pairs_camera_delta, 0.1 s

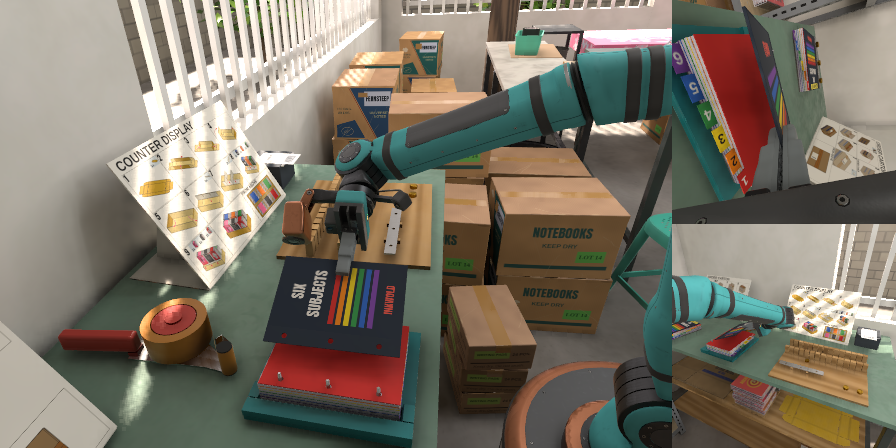R 12 73 701, -17 80 -57, -13 -59 -79, 1. Base. Camera 1369, -5 -86 -51

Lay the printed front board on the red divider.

position x=-1 y=+41 z=-22 rotation rx=-7.8 ry=+0.0 rz=+1.8 grip=-1 | base forward=+0 left=+0 turn_left=+0.0
